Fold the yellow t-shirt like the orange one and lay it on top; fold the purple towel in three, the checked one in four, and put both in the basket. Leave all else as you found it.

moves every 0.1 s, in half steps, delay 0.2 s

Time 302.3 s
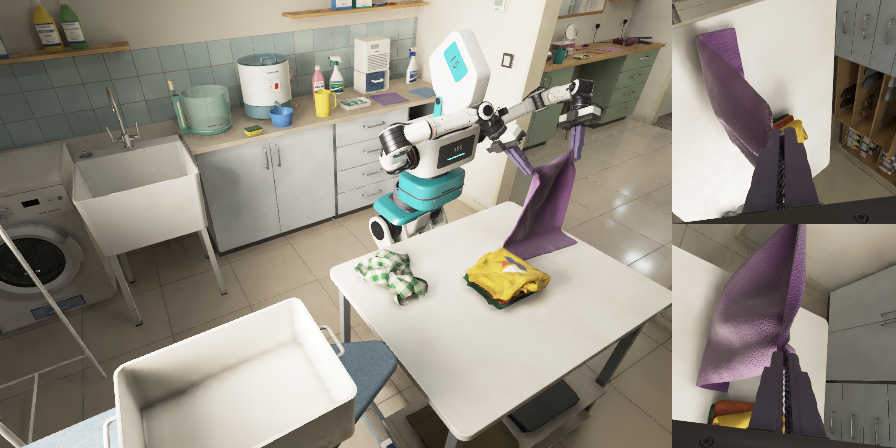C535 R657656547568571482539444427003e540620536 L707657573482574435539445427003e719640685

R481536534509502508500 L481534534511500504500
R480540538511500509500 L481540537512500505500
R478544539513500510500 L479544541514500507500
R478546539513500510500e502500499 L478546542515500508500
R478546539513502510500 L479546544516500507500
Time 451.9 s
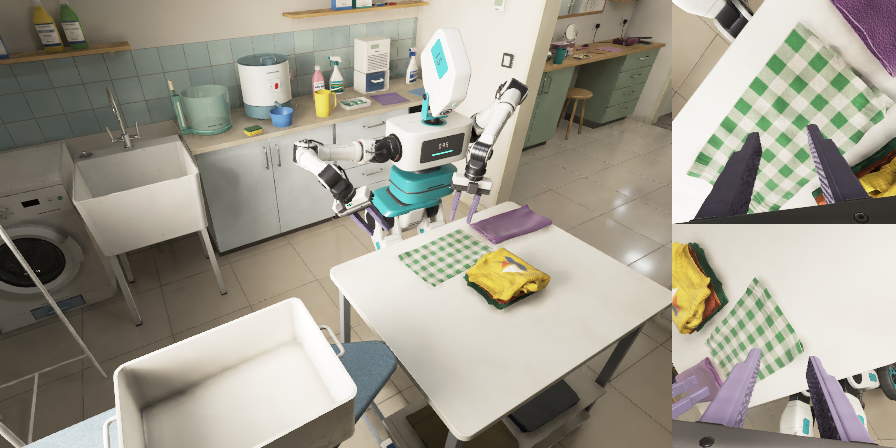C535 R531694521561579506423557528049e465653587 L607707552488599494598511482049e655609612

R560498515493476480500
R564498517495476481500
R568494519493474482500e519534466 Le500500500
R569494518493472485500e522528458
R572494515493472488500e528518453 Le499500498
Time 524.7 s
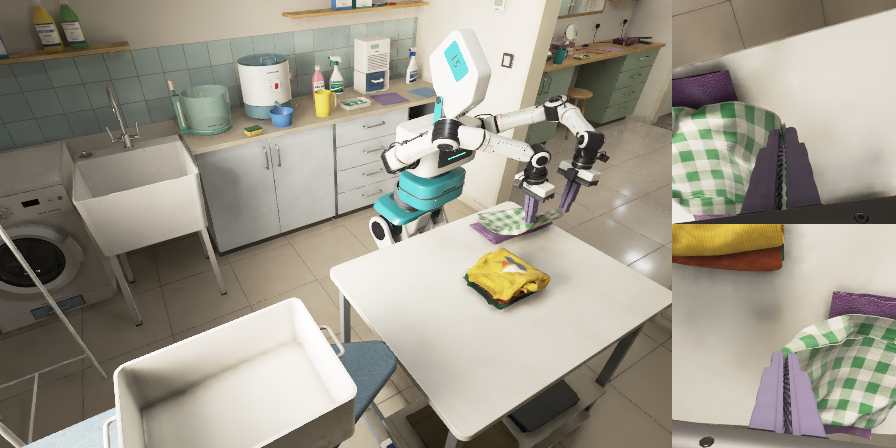C535 R666704542517598507462500592003e581619542 L704703558492599493538497408005e714634637

R510532471 L512532474503500500500
R510532471502502499500 L512532474
R509532474503502500500 L512532474503500500500
R509532474503500500500 L511532475e487516469
R511534475503500500500 L512534477503500500500
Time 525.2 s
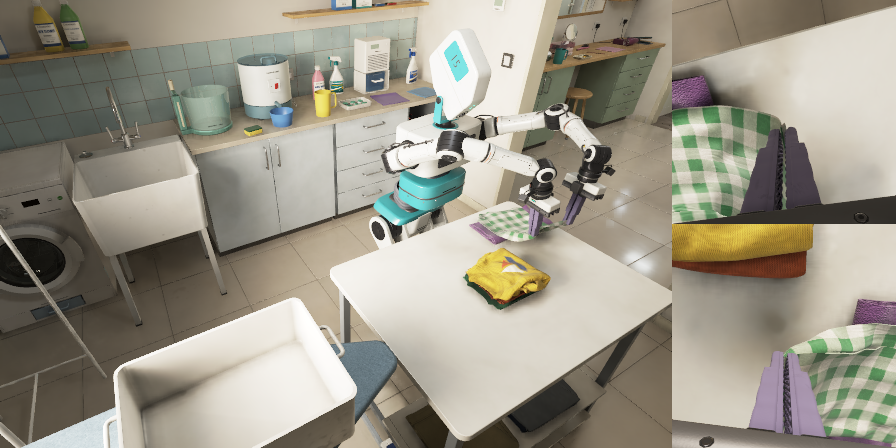C535 R669711536517598509461498592003e585627539 L706711551491599495538499408005e712640629

R511534475503500500500 L512534477503500500500
R509534474503500500500 L511534475503500500500
R509534474503500500500 L511534475503500500500
R508534478503500500500 L510534478504500502500
R506536482504500502500 L509536482
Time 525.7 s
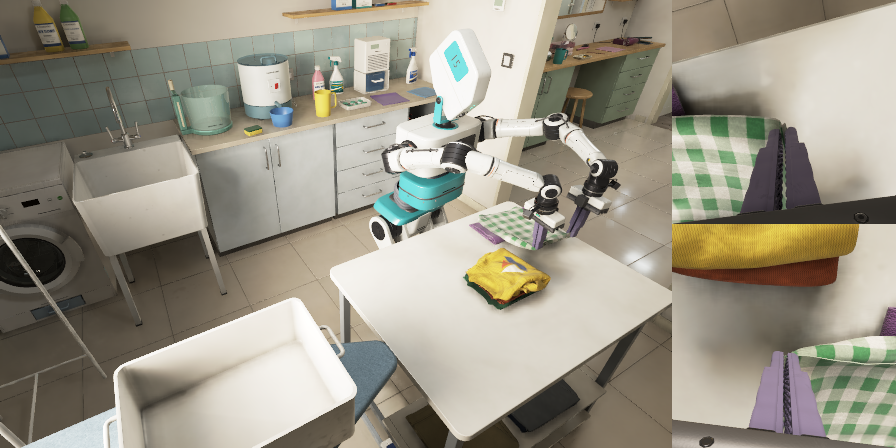C535 R672721528517598512462495592003e590636536 L710721544490599497538502408005e709646620

R506536482 L507536484503500500500
R506534485503500503500 L507534486504500502500
R502522490 L505522491
L503510497
hold
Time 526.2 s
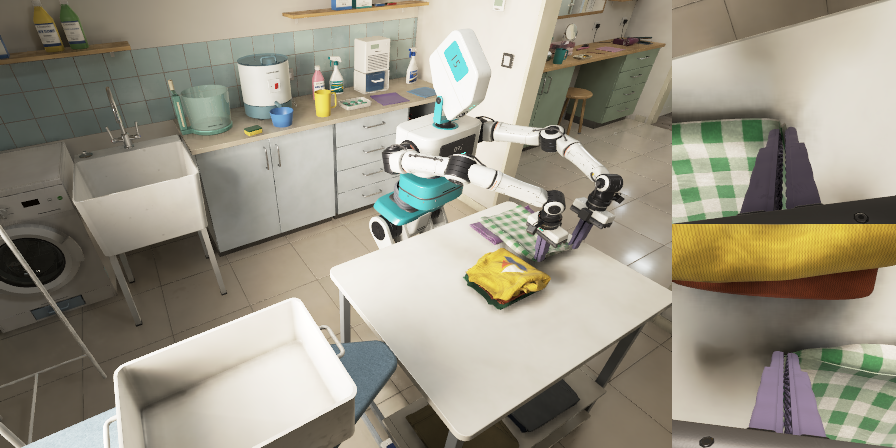C535 R674731523515598516461491592003e594646535 L711731539487599501538506408005e703655611

L501498502
hold
R499500498500500500519 L500500500500500500517
hold
R500498500 L503498500
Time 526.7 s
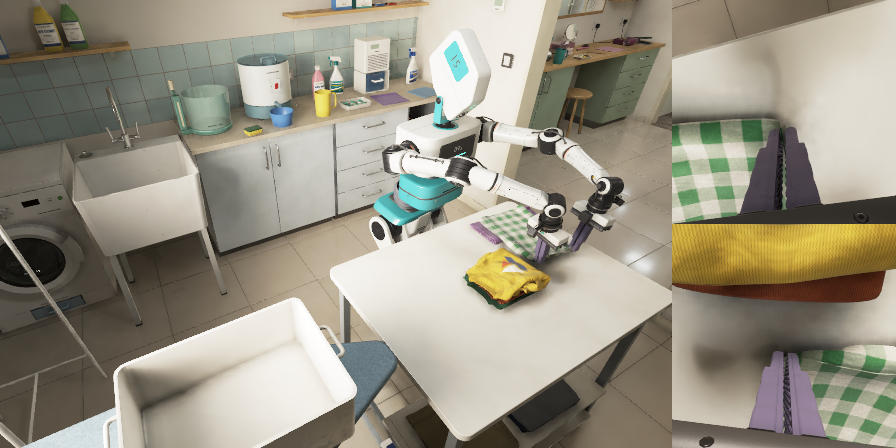C535 R674732523515598516462491592003e595647535 L712732538487599501538506408005e702656610

hold
hold
hold
hold
hold
hold
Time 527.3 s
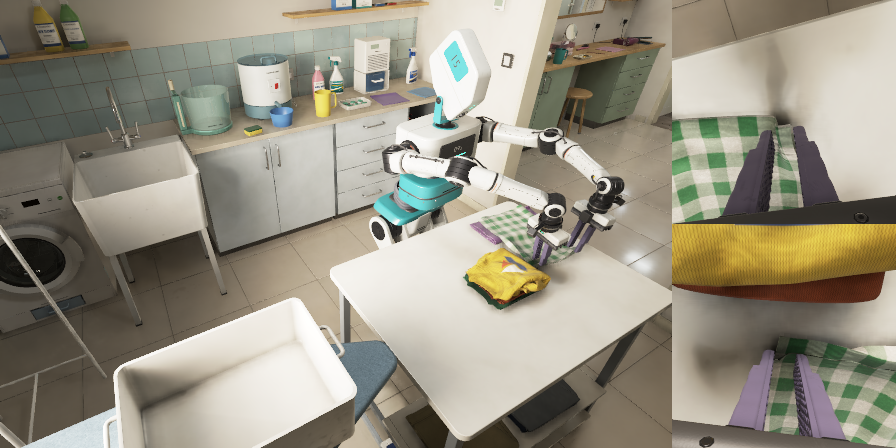C535 R674732523515598516462491592022e595647535 L712732538487599501538506408022e702656610

hold
R501496492496500498500 L502496493497500497500
R500492484493500495500 L505492488493500495500
R499490480493502495500 L507490486492500496500
R497488481492500496505 L508486488492500496505
R497470490487490497500 L503470495489500496500
R494450499486480499510 L500450500487500497510
R494440502486476499500 L498440504486500499500
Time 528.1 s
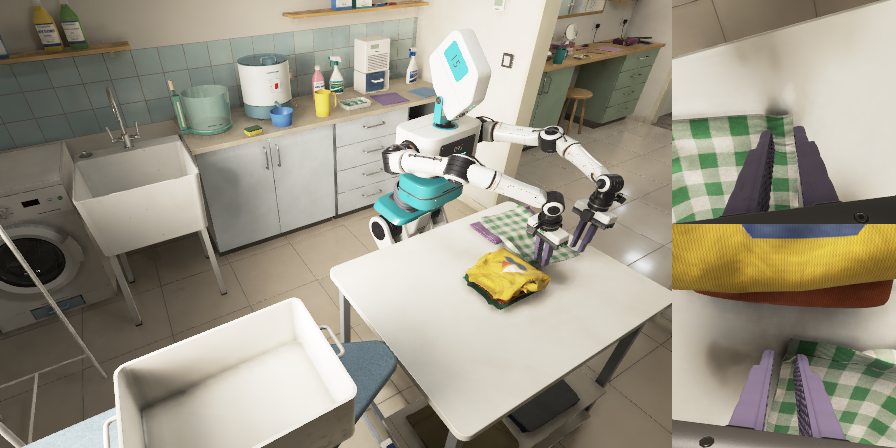C535 R674730519518598511462497592022e592644535 L713730535490599496538500407022e703654611

R493444504486476499500 L498444504486500499505
R492464515490472501500 L498462507492500499500
R489482527494468502500 L499482508
R488494533498464504500 L499494508500500500500
R488494533497464505503 L501494507498500501500e505490512
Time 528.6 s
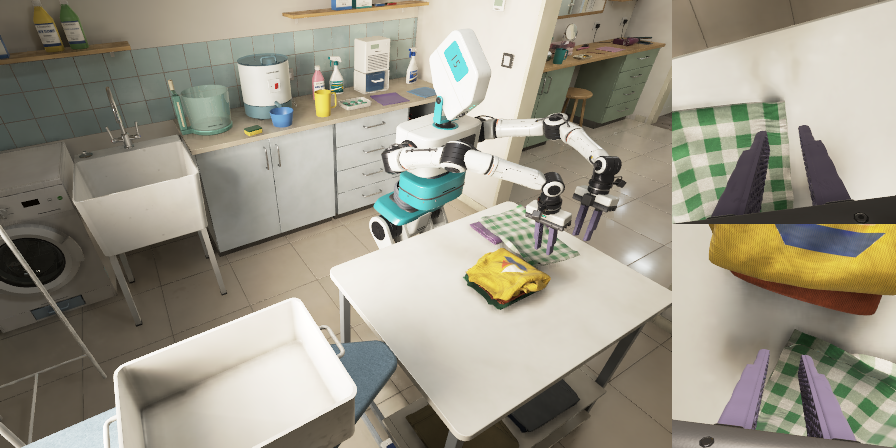C535 R672717520518598502442509581032e588634536 L713716536493598484538488408032e710645622

R488492533495466504500 L499492508e503488510
R488492533495466504500 L499494508498500501503
R487494532498464504500 L499494508
R488494533498464504500 L499494508
R487494532495466504500 L501492507
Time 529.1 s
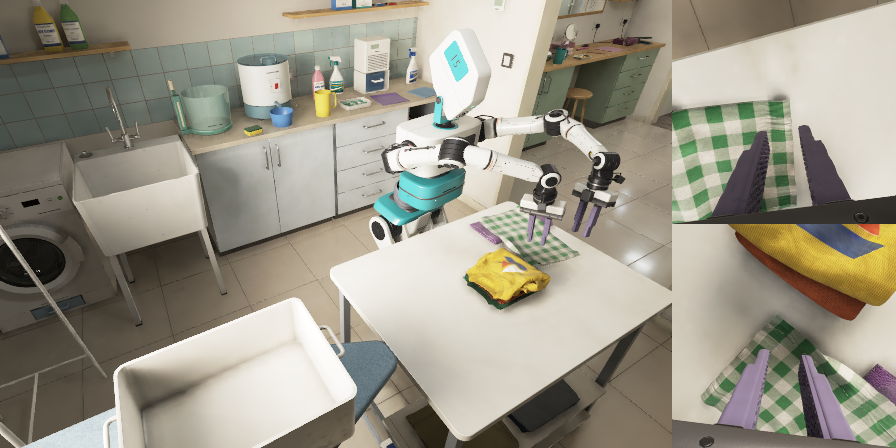C535 R669715529513599504419509558035e587631537 L713715539492598483538487408032e711643625

R488492533495466504500 L499492508497500500500
R490492532498466504500 L499492508
R489494530498464504500 L499492508
R487494532495464504500 L499494508
R487492532495466504503 L499494508
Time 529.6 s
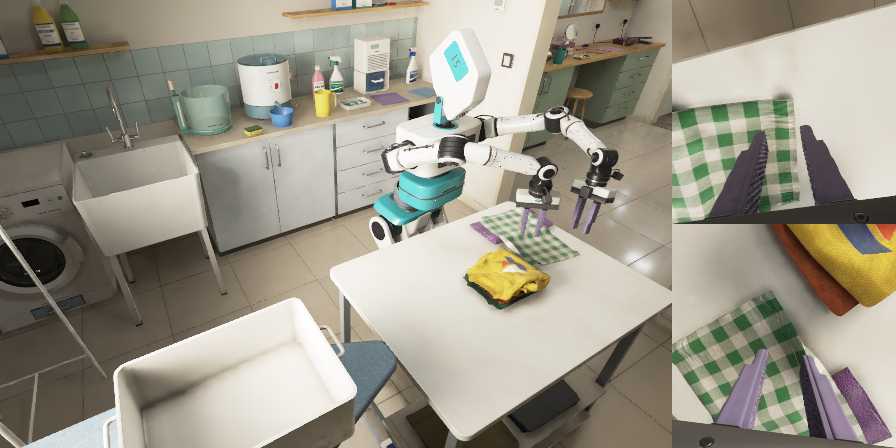C535 R666713537509600504405507531035e586630538 L713713541492598481538486409035e713641628

R488492533497466505500 L499494508498500501500
R490494532497466505500e503488510 L501492507498500501503
R489494530497466503500 L501492507
R487492532497464503500 L499492508
R487492532497464505500 L499494508498500501500
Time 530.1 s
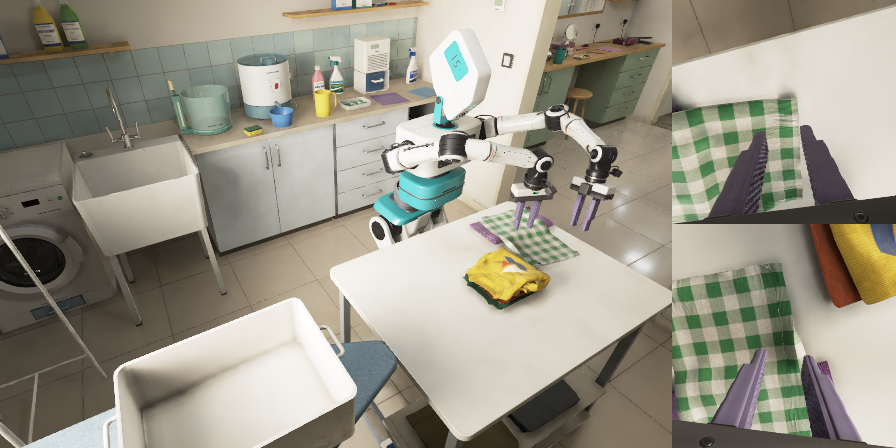C535 R663711545504600503400504498038e587627539 L713711543492598481538485409035e714640631

R490494529497468505500 L499494508
R494496518498480501500 L499496506
hold
R500500500500500500500
hold
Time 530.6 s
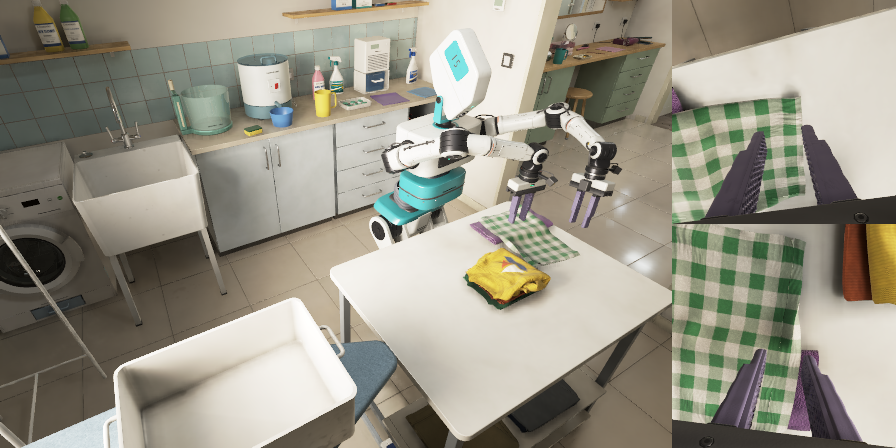C535 R660709553500600500406500467038e587625541 L713709545491598480538485409038e715639634

R500504503
R497514518 L500500500
R493528535500502500497
R492534543
R492534546500502500500
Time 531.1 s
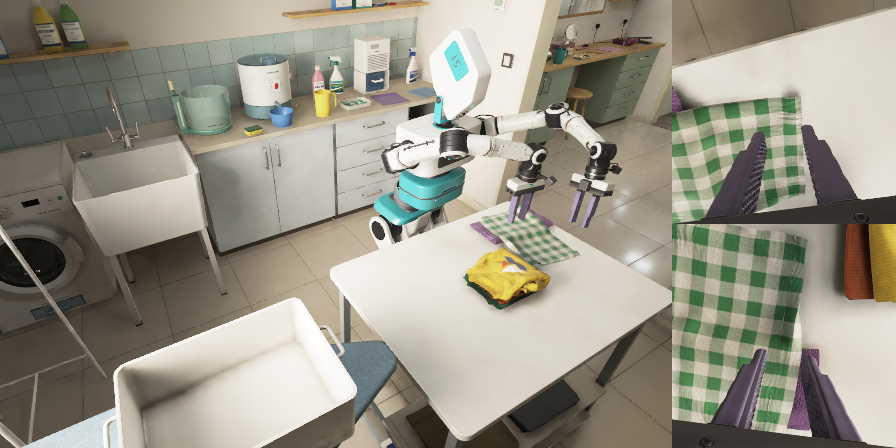C535 R659710555500600500406500466038e587625541 L713709545491598480538485409038e715639634

R492534546501502502500
R493534545501504502496
R493534545
R492532540
R495520525
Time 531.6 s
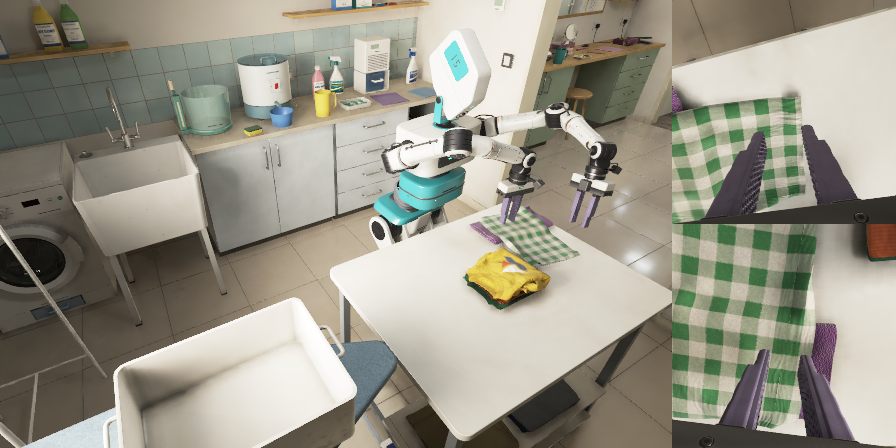C535 R657720567499600500405499468031e591626543 L713709545491598480538485409038e715639633

hold
hold
hold
R499512506
R499524511
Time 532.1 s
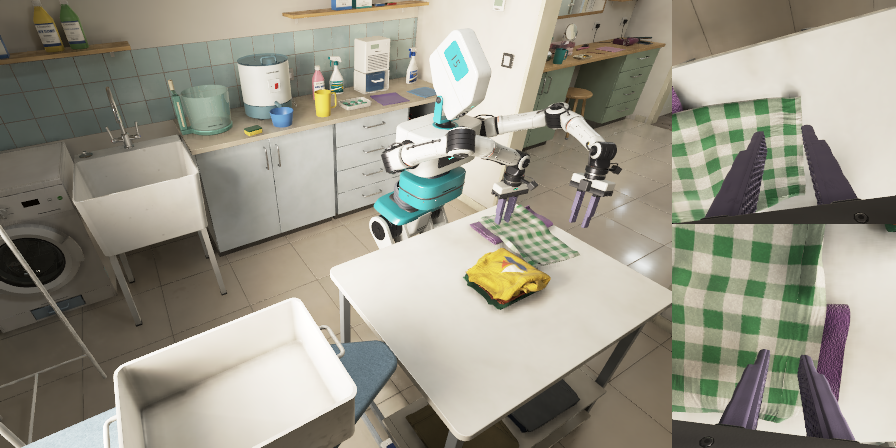C535 R656724573499600500405499469031e594626545 L713709545491598480538485409038e715639633

R500530513
R500528513
R499524508
R500518503
R500514500
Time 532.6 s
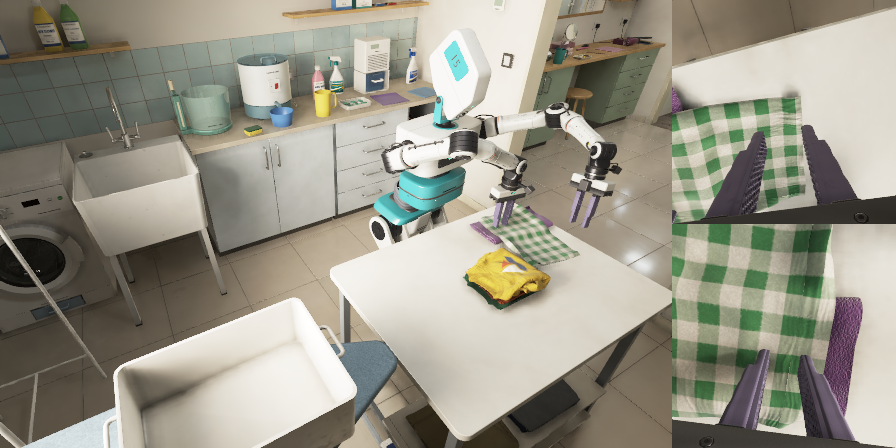C535 R656730576499600500405499469031e596629546 L713709545491598480538485409038e715639633

R500512500
hold
hold
R500502500
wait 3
R500500500500502500495
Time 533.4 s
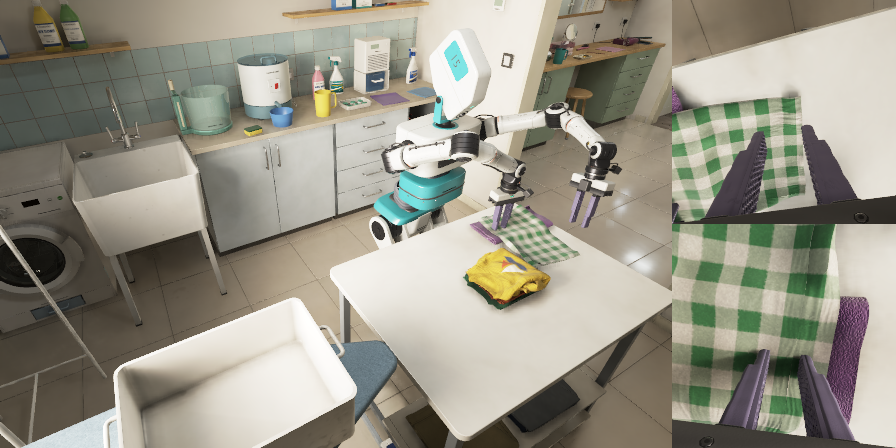C535 R656733576500600500405500469031e597630546 L713709545491598480538485409038e715639633

R497500500500502500490
R496502498
R495502497500500500490
R494502499500500500494
R494502499500500500492
R495502497
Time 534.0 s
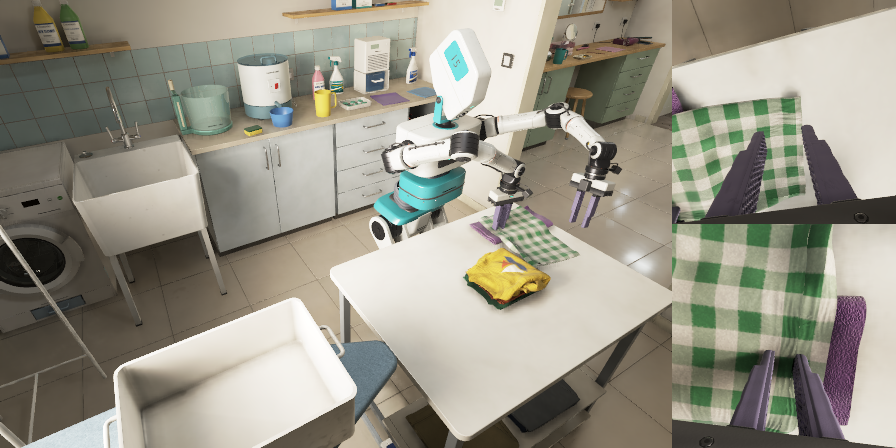C535 R655733576500600500405500470021e597630545 L713709545491598480538485409038e715639633

R495502497
hold
R500500500500500500497
R500500500500500500493
R500502500500500500495
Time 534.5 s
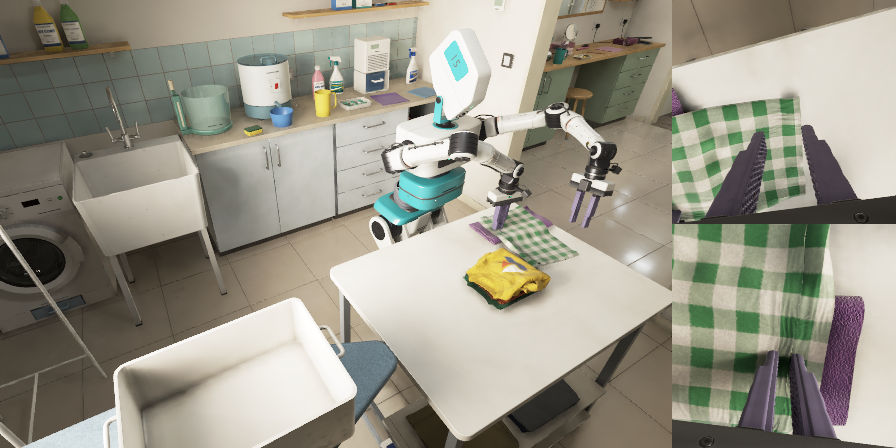C535 R654734575500600500405500470013e596629545 L713709545491598480538485409038e715639633

hold
hold
hold
R498504501500500500490
hold
hold
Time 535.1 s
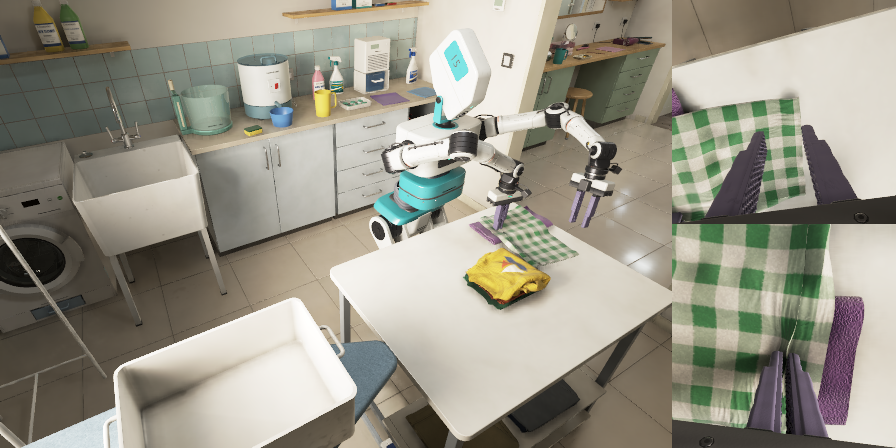C535 R655733575501600500405501470002e596629545 L713709545491598480538485409038e715639633

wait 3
R496498498
R496488498
R497484500
R498480501
R501476502
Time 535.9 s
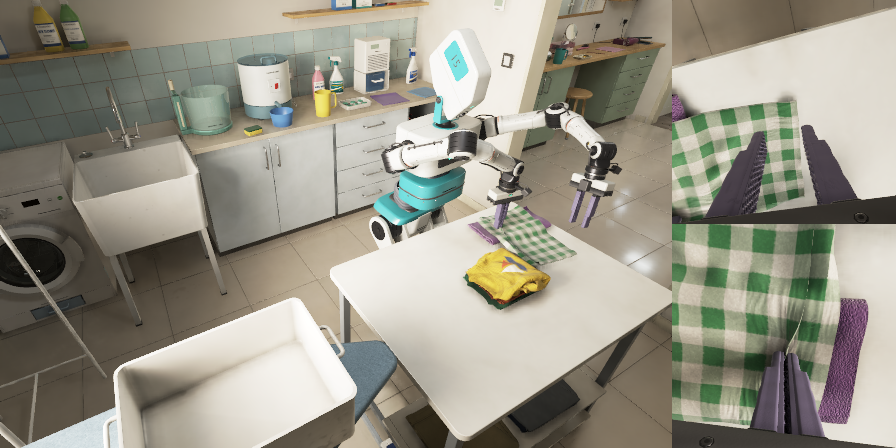C535 R654732575501600500405501470002e595628545 L713709545491598480538485409038e715639633

R500478500
R500486500
hold
hold
hold
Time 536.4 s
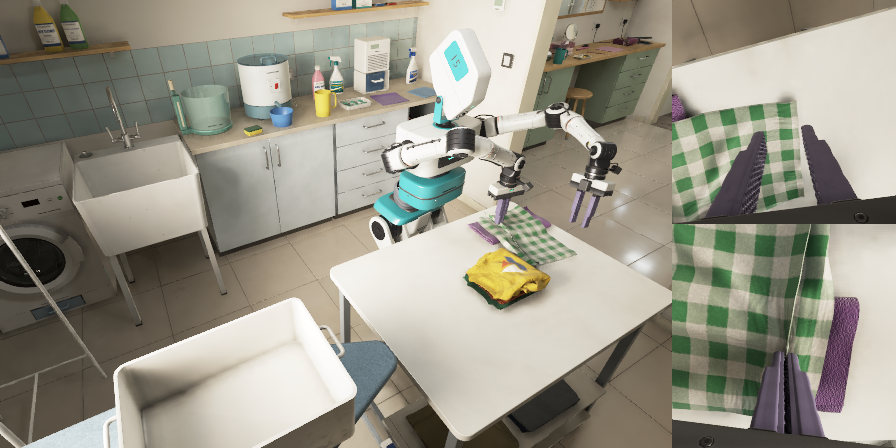C535 R654726575500600500405500470002e593626545 L713709545491598480538485409038e715639633

hold
R496500498502500496500
R492500496504500492500e477488491
R491500495504500489500
R489502496504500489500
R488502495504500489500
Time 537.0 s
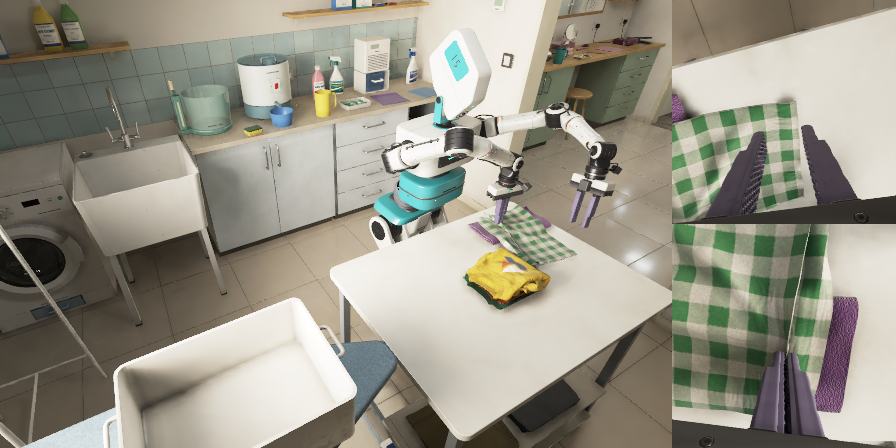C535 R654726575502600501405502470002e591625544 L713709545491598480538485409038e715639633

R489500496504500489500
R489500496504500489500
R487502497504500489500
R489506496504500489500
R492508496504500489500
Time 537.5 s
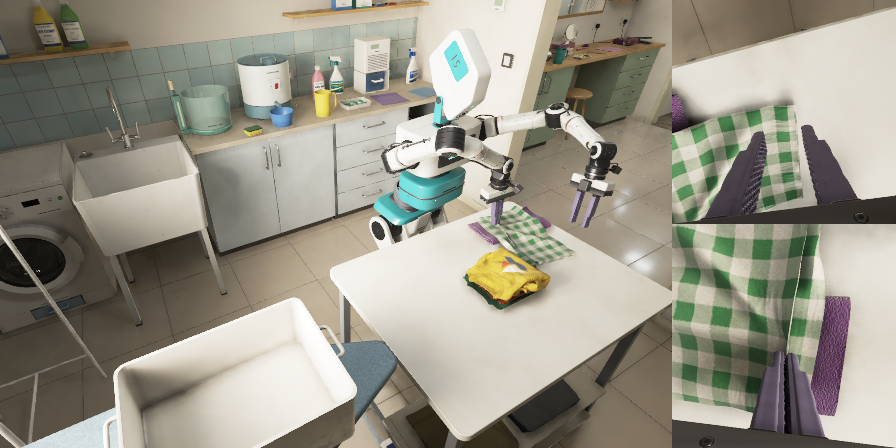C535 R650726574514599505406515470002e583623540 L713709545491598480538485409038e715639634

R493508498504500486500
R493510498504500486500
R492510496504500486500
R492508496504500486500
R493508498504500486500
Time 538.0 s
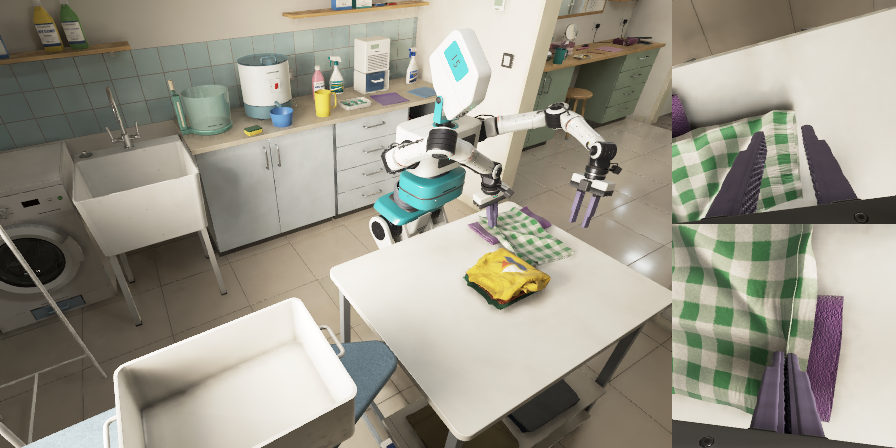C535 R648728573524597508408525470002e575623536 L713709545491598480538485409038e715639634

R493508498504500489500
R496506498502500493500
hold
R500500500
hold
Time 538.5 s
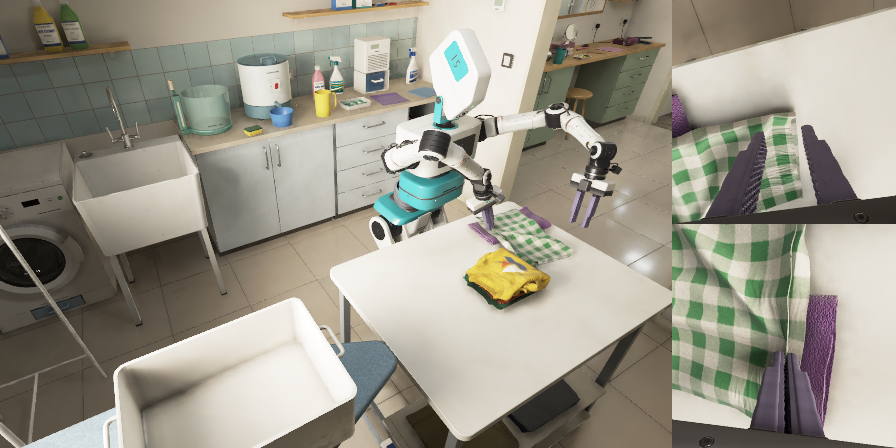C535 R646731572536593511412537472002e570623534 L713709545491598480538485409038e715639634

R500500500500500500515
hold
R500498500
hold
hold
hold
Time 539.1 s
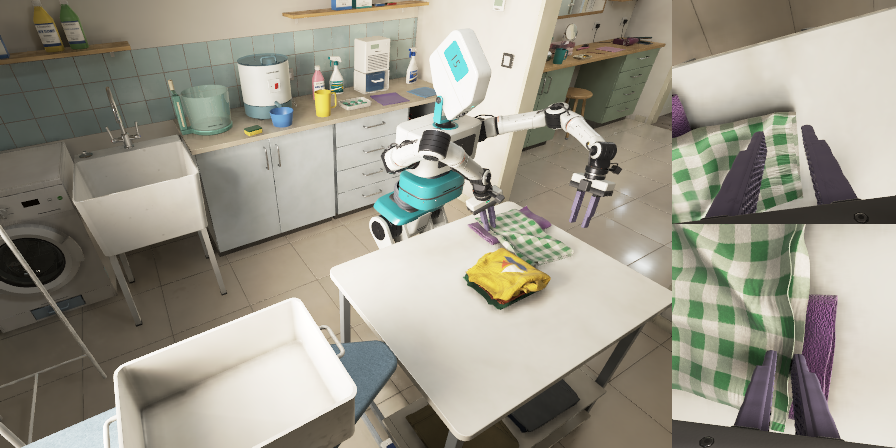C535 R646730572536593511412537472017e570623534 L713709545491598480538485409038e715639633

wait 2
R493498498500500503500
R486496496499500506500
R485496494499500506500
R485496494499500506500
R485496494498500507500
R486492493498502507504
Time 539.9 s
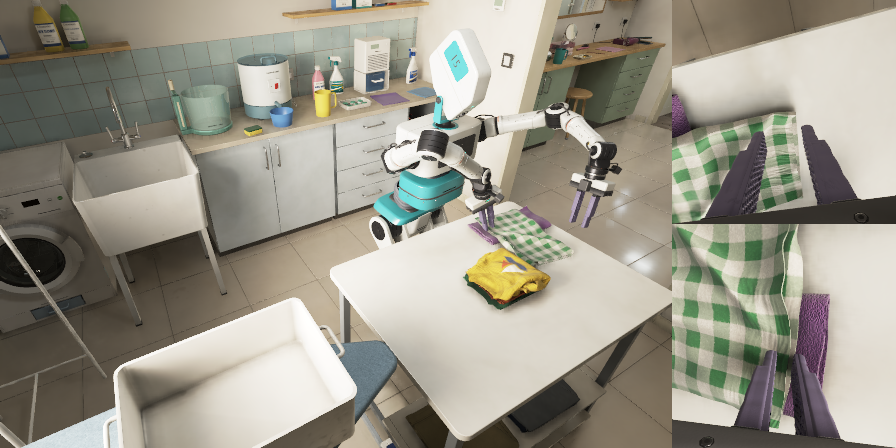C535 R644730572533594511411535472017e568623534 L713709545491598480538485409038e715639633

R493472488501514507500
R500450484505526509509
R503438482506532510500
R503442482506532513500
R511462475506532510500 L499502498
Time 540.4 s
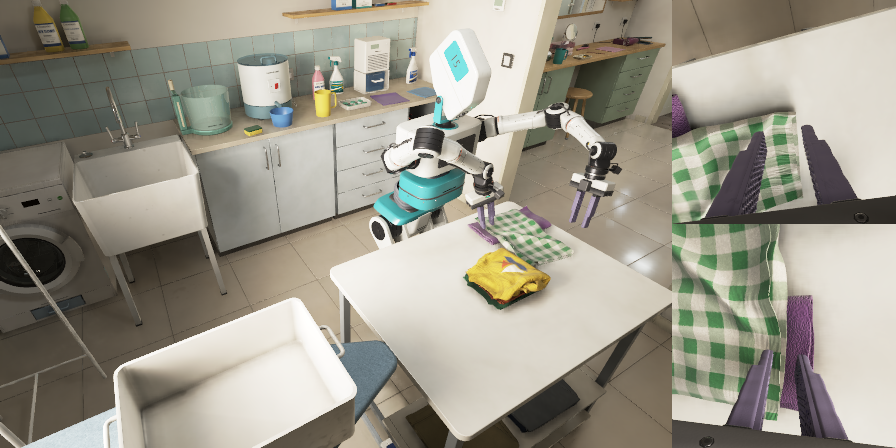C535 R641723569527596509406529481026e565620535 L713709545491598480538485409038e715639633

R521484469505532506503 L496504495503502500500
R526496465507532505500 L495504494506502501500
R527498464507530505500 L493502495506502501503
R526496465505530503500 L495502497
R526494465504530505504 L495504497503500500500
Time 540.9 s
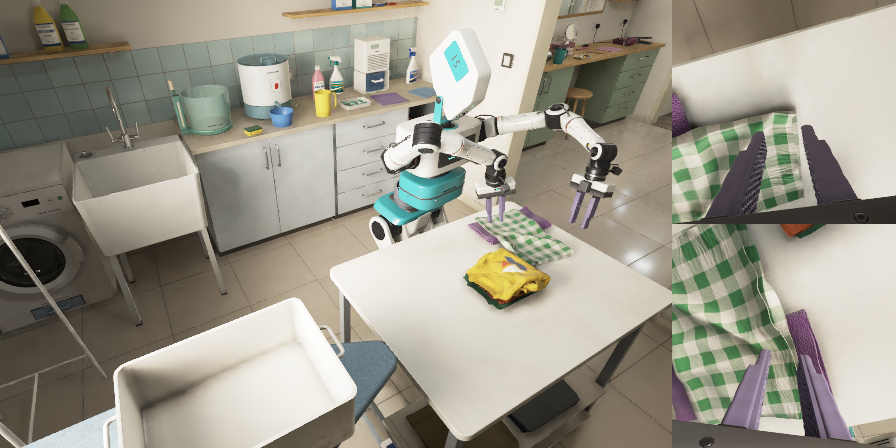C535 R645714562522597507403521512029e565618536 L712710544491598482537487408038e714640631

R526494465504530505500 L496504495503500500500
R526496465505532503500 L495504494504500502500
R525496464505532503500 L493504495504502502500
R526496465505530503504 L495502497503502500500
R527496467505530503500 L496502495503500500500
